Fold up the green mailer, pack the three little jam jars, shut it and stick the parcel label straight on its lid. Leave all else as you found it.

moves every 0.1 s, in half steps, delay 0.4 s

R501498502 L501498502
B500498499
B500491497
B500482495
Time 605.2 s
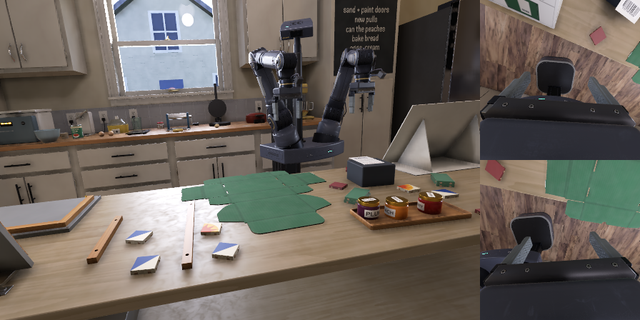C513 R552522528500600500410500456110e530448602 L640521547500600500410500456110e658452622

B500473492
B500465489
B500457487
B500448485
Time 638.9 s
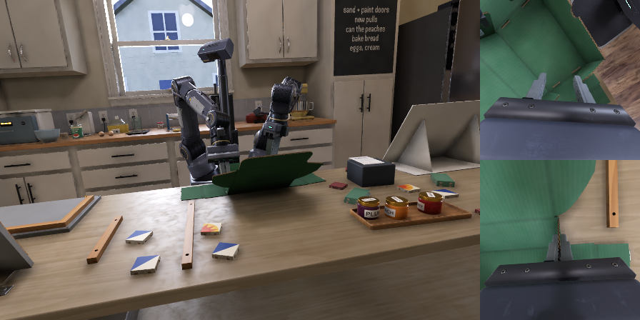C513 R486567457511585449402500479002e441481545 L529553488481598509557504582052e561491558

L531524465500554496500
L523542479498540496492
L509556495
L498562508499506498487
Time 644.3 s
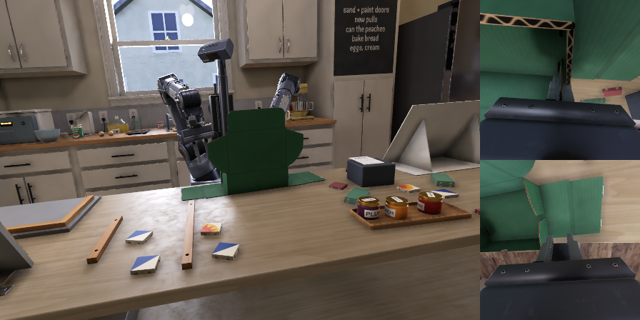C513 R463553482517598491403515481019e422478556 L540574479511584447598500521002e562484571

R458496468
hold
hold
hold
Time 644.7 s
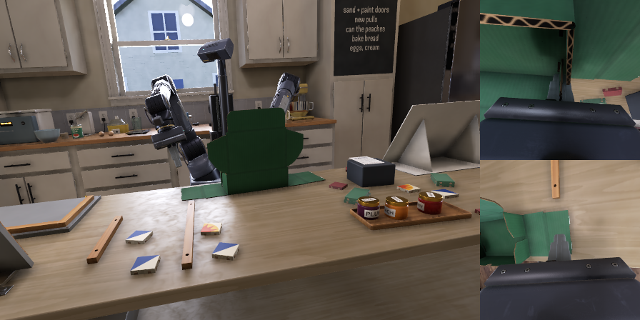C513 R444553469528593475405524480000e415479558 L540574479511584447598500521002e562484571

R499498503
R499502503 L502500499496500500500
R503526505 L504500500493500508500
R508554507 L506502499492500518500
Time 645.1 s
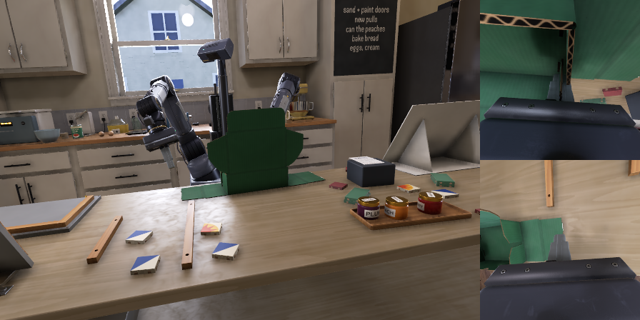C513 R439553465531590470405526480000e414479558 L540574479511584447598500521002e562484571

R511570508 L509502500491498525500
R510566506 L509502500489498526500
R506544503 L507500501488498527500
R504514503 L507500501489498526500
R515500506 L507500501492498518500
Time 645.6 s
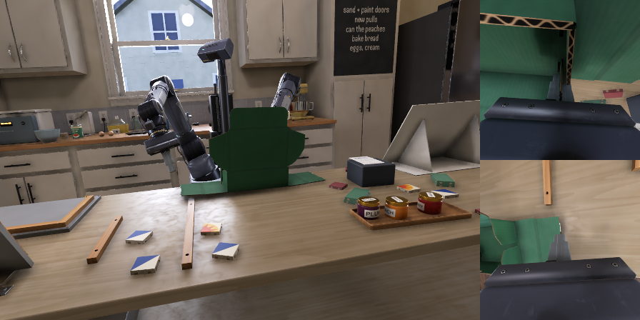C513 R439556465531590470405526480000e414479557 L540574479508584446598504521002e564484572

R527498508
R537498509
R537498509 L501500497497500499500
R525498509 L499500498499500489500
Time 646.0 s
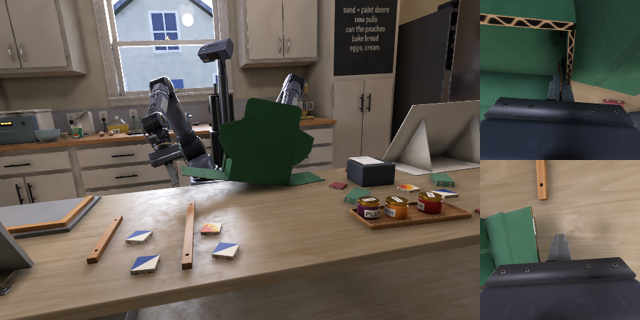C513 R441568466531590470405526480000e414480553 L541574480491581442594526520002e570485576

R509500504 L496500497500500479500
L495500498502498474500
L494502497503500471500
L496502497503500471500
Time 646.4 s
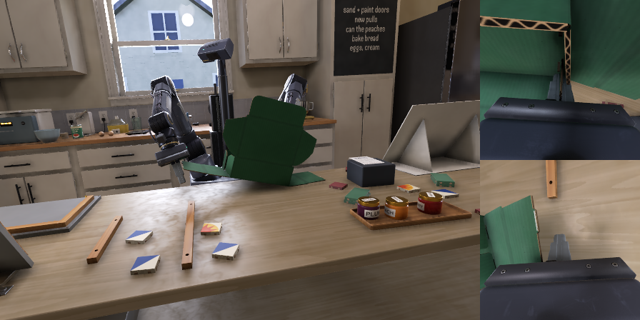C513 R446568467531590470405526480000e416480554 L541574480488580441594529520002e571486576

L498502496502498470500
L501500497499498478500
hold
hold
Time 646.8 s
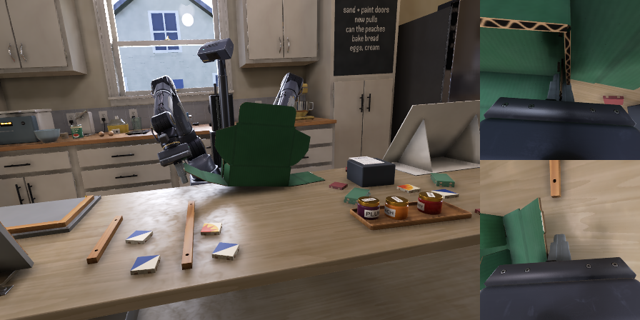C513 R449568467531590470405526480000e416480554 L540574480499583444597515521002e565484573

R521488505505498484500
R540482510509498470510
R552480513512498464509
R553480514514498463535
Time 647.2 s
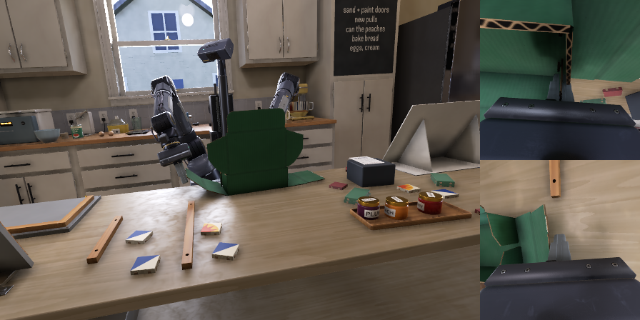C513 R449568467531590470405526480000e416480554 L539575479512584447598500521002e561484571

R551482513514496463500
R545482512513496466540
R548484513510498476540
R551484513505498488537
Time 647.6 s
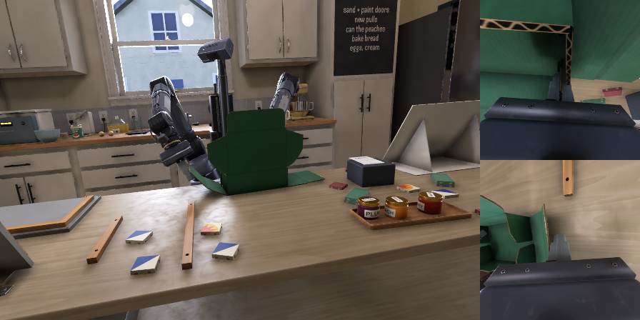C513 R455565469546585475411542481000e414481553 L539575479512584447598500521002e561484570

R553486514
R551488513
R551494513
R552498513
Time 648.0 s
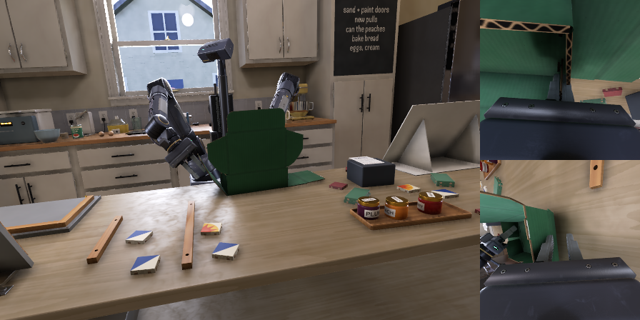C513 R463562470564575482423562483025e413483549 L539575479512584447598500521002e561484571

R552502513
R554506516500500500500
R544512515495502512500
R530518509489504522500
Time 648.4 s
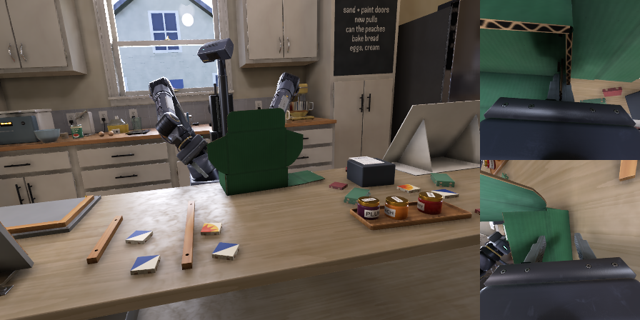C513 R475560473566573484425564484054e415482549 L539574479512584447598500521002e561484571

R516520505484506529500
R506524503481506533500
R504524503481506536500
R501524502481504536500
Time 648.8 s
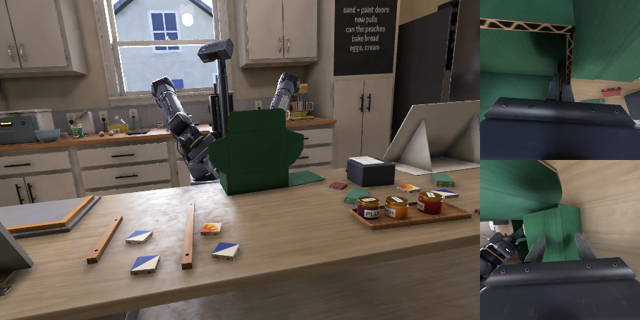C513 R485561475564575482423562484054e418481549 L540575479512584448598499522002e561484570

R501524502478504535500
R499524503478504535497
R498522501481502536500
R497522499482502535488
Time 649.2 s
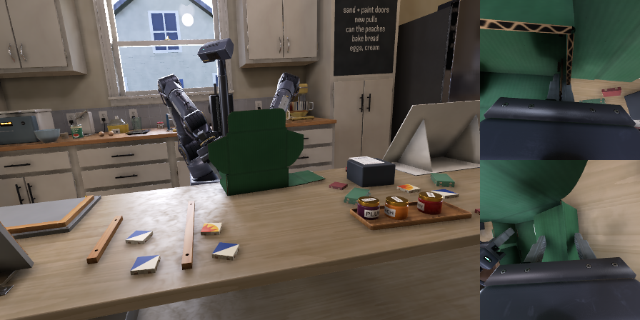C513 R487565476545584471411541481054e425479552 L540575479512584448598499521002e561484570

R495530498486502528500
R494536501490502519490
R494532501498500508485
R495518503501500502478
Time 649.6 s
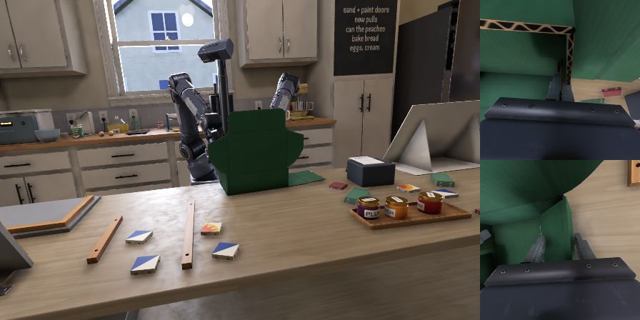C513 R488570476523587458404516479054e437477555 L540575479512584448598499521002e561484570

R494510501500500500500
R490510499499502503490
R486510499500502504490
R483510498500502504490
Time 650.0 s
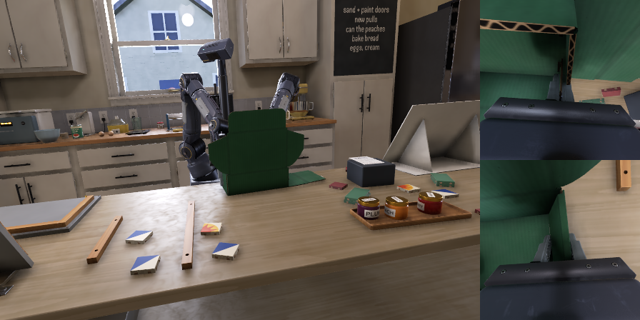C513 R486575475510587451402500479031e447477557 L540575480512584448598499522002e561484570

R483510498501502506490
R486512499501502506490
R487512498501502506490
R488512500501502506490
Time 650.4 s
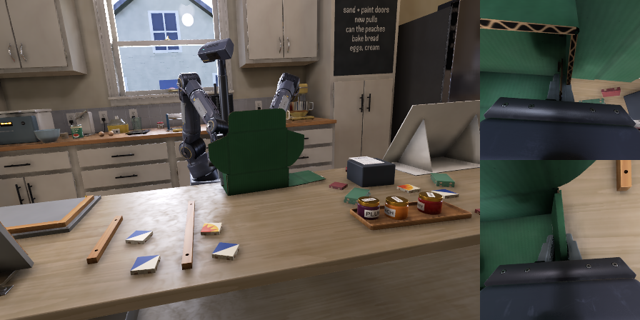C513 R485575475513586451402502478022e445477557 L540575480512584448598499522002e561484570

R490512499501502506491
R493512499500502504493
R496510500
R497510499
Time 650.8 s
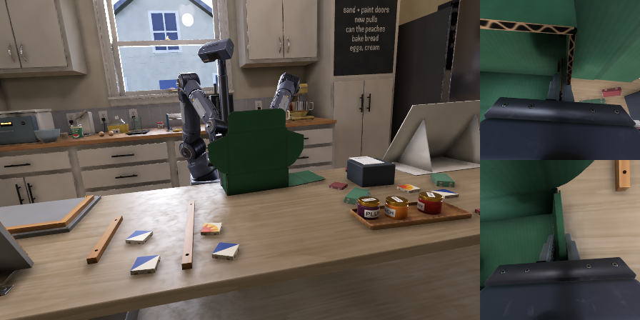C513 R484575475513586451402502478018e444477557 L540575479512584448598499521002e561484570

R497516499
R497522499
R497528499
R497534499
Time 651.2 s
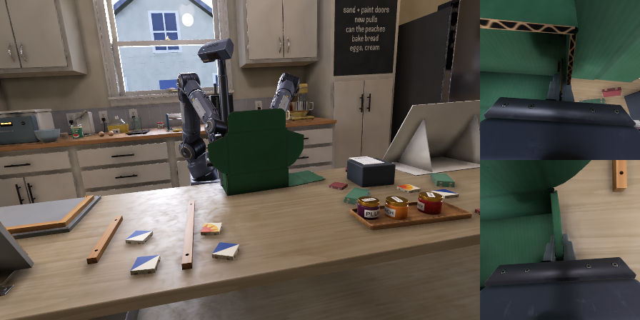C513 R483575475512586451402500478009e444477557 L540575479512584448598499521002e561484570

hold
hold
hold
hold
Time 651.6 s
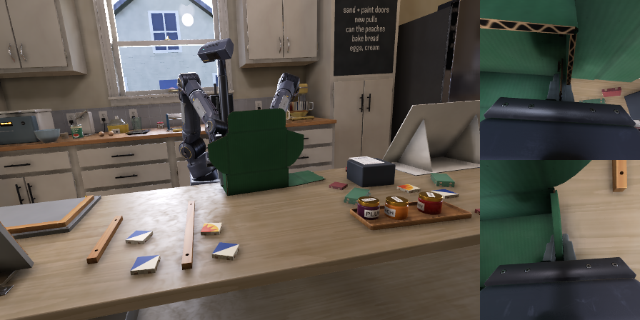C513 R483575475511586450403500478009e445477557 L540575479512584448598499521002e561484570

hold
hold
R498518501
R498508501 L499500498495500496528
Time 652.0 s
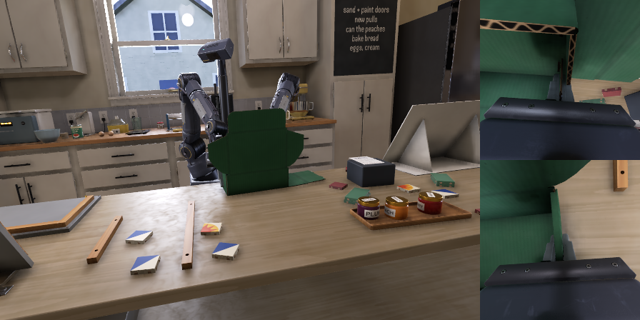C513 R483576475511586450403500478009e445477557 L540575479512584448598499521002e561484570

R498506501
hold
hold
R498506501
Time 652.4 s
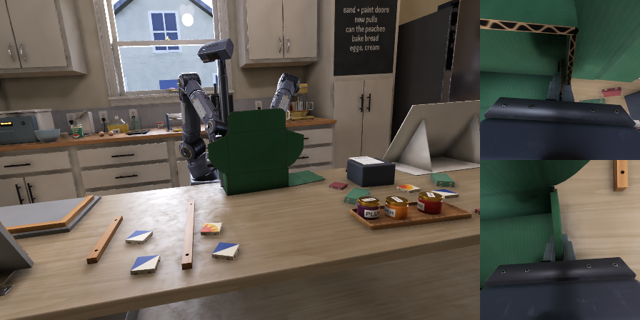C513 R483576475511586450403500478009e445477557 L540575479512584448598499521002e561484570

hold
L503500501496500497500
hold
L502498504
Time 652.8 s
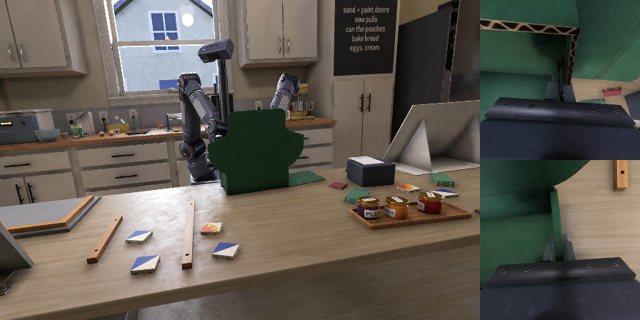C513 R483576475511586450403500478009e445477557 L540575479512584447598499521013e561484570

L498484513
L496462527501498502500
L493426545501494506500
L498408558503486514496
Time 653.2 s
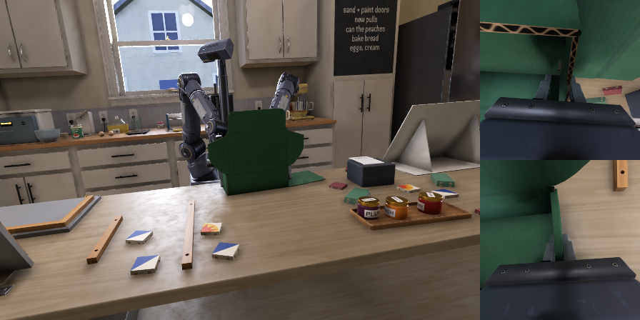C513 R483576475511586450403500478009e445477557 L540574479513583446598499521030e561484570

R496506502503502501500 L514426547503460530500
L537460526502432546492
L548480513500416555500
L547484511500414555497
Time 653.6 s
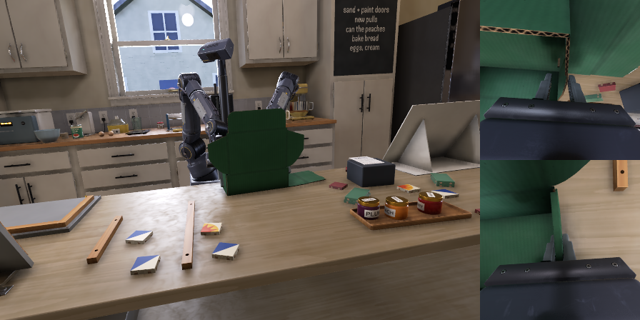C513 R483576475511586450402500478009e445477557 L539567484512584447597500523030e562481578

L547482511500414555500
L546482509498414556496
L547482511499414557500
L546484509500414555497
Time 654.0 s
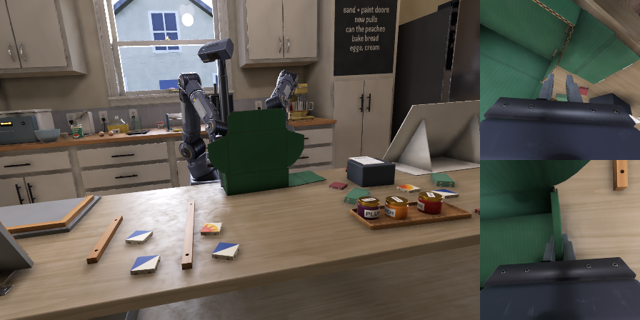C513 R483576475511586450402500479009e445477557 L545556491508587452576525559022e564479589

L548488508504412553500
L546494509507414551497
L549500510509410550500
R496506500502500499500 L548502508509410550500
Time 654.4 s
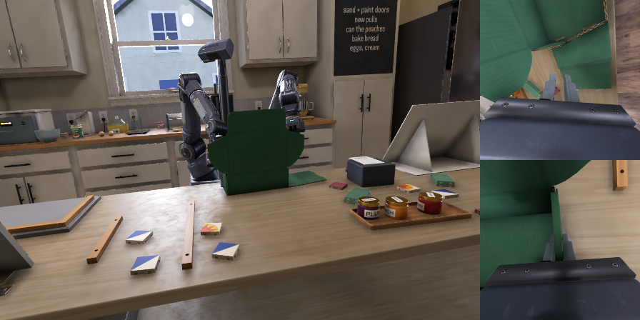C513 R483576475511586450402500479009e445477557 L555553493501589455514544589015e565478593

R496506500504500491500 L547504506511412549500
R496506500507500480500 L548504508512410551500
R495506498508502473500 L545502507512412548500
R494506501510502472500 L547504506512410548491
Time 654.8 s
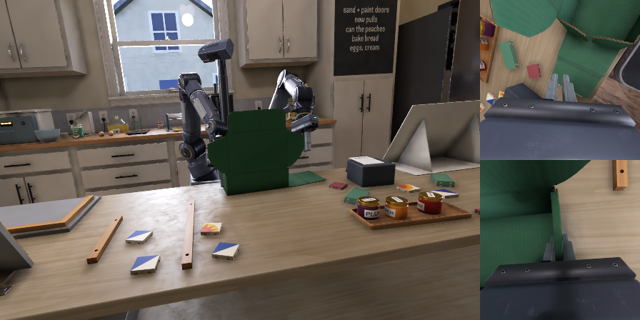C513 R483576475511586450402500479009e445477557 L563551494495590457452535580009e565478595

R494506501508500473500 L540522506510418544500
R494506501507500476500 L529542503507434537500
R494506501505502484500 L513568502503458523500
R496506500503502494500 L496578500502484508500
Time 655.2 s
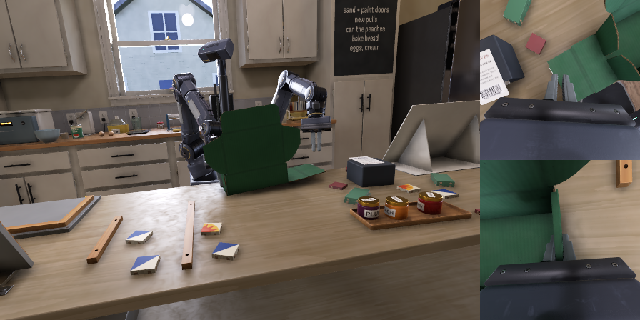C513 R483576475521586453403512479009e438477555 L574552495489591460404500528009e566479593

L477554496
L465522494
L459500492
R496506502501500502500 L462496493500500500500
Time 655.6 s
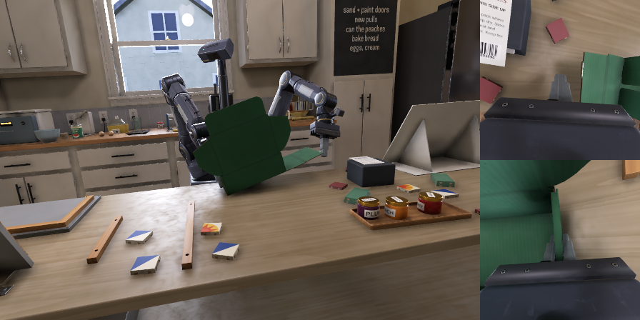C513 R482575474535583456406528479009e427479552 L581561496484590459405474481000e568480590

R499508503500500512500 L477498496
R499508503496500523500
R501508502495500528500
R501510502495500528500 L498498501
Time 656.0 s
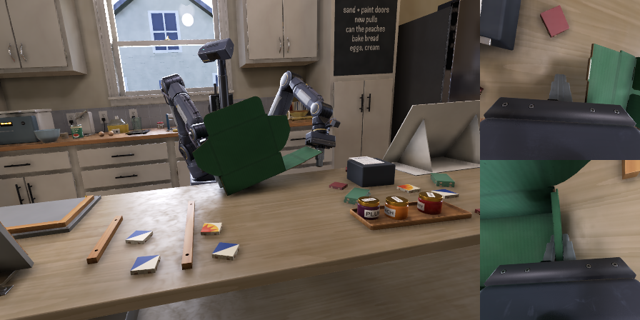C513 R482575474535583456406529480009e427479551 L576568495484590459406474480000e568481587

R501510502496500530500
R501510502495500528500
R499508503497500520500
hold
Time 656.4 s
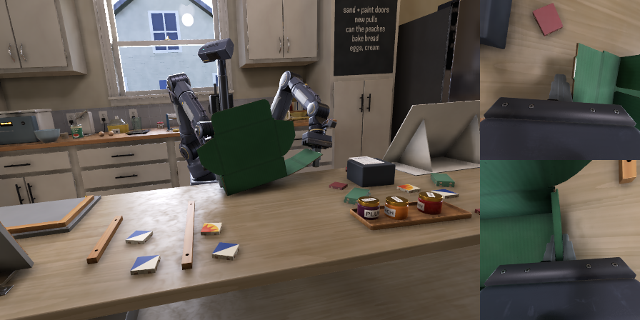C513 R482575474527585454404519479009e435477554 L572568494484590460406474479000e567481587

hold
hold
hold
L480490497497500515500
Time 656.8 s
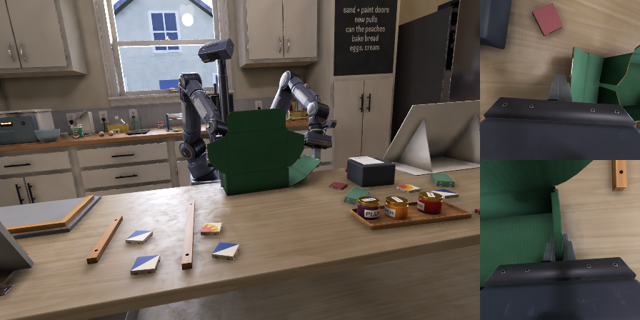C513 R483575475509586450402499479009e446477557 L572568494484590460406474480000e567481587

L459482492497502531510
L447480490496502539509
L444480489496502539535
L449482489496504539500
L453484489498504538540
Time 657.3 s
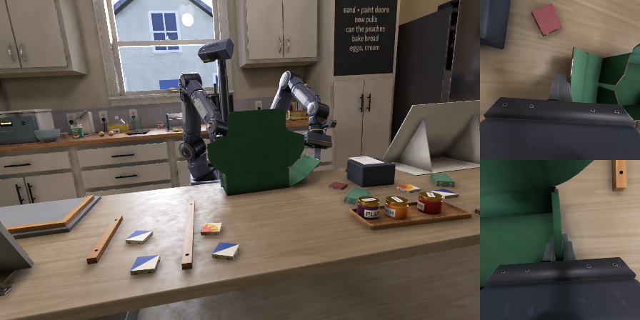C513 R483576475510586450402499479009e446477557 L571567493481589459407471480000e568481587

L451484490498504526540
L450482491499502514534
L447486490
L447488490
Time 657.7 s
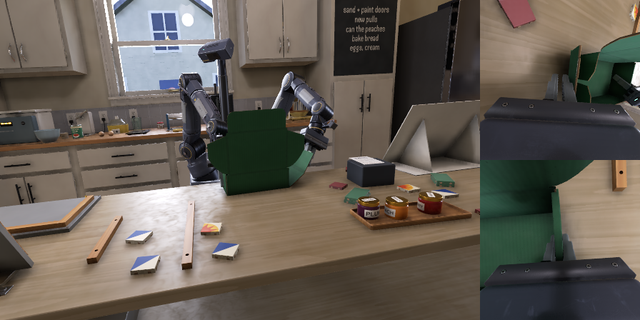C513 R483576475510586450402499479009e446477557 L562564492460581458416449482008e571483585

L444494489
L446498488
L446502488
L444506489499500498500
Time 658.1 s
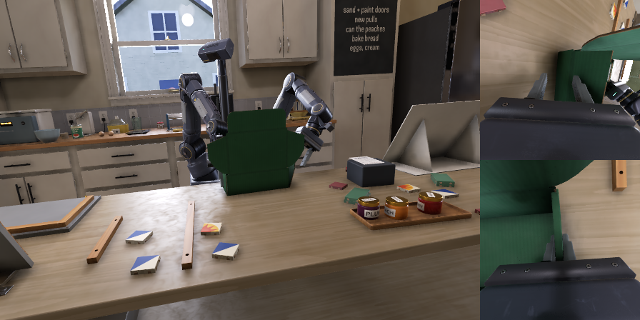C513 R483576475510586450402499479009e446477557 L551560489446573458425435484048e571483583

L455512493500498487500
L471518497500496475500
L484520500500496466500
L491522500499494460500
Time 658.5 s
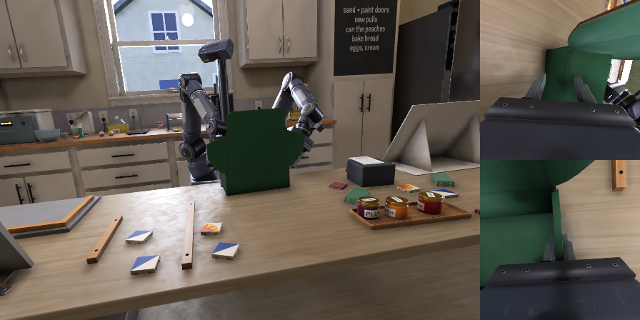C513 R483576475510586450402499479009e446477557 L541560487446573458425436484053e569483582

L496522500496494459500
L498524501496494459500
L500524500497496461500
L500524500497496461497
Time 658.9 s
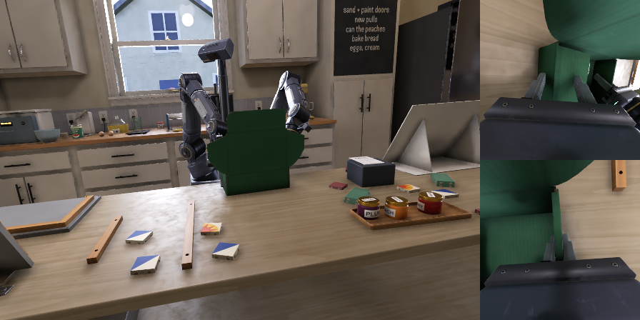C513 R483576475509586450402499479009e446477557 L535563486456578457419444482054e565481581

L501524502499498460500
L501524502499498460500
L503530501499498469488
L506534503498498480477
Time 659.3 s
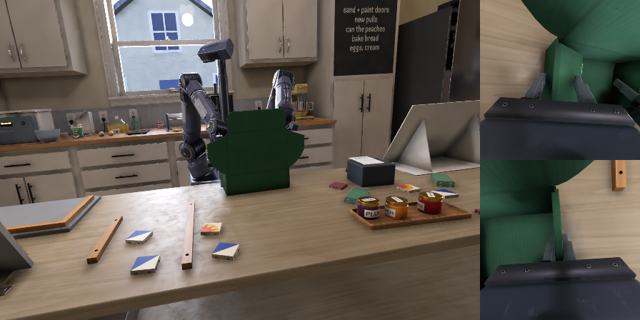C513 R483576475509586450402499479009e446477557 L533568485483587453406471480054e556478580

L504530503500500491500
L499516503501502497490
L504512503503500501490
L507510505502500499490
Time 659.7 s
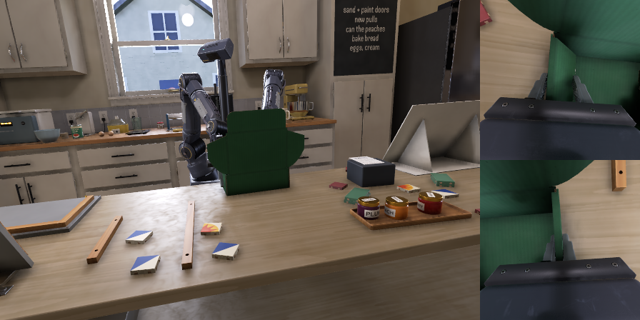C513 R483576475509586450402499479009e446477557 L534572485507587451402496479043e544477577

L512510505502500499490
L515512506504500498490
L515512506503500496490
L512512505504500495490
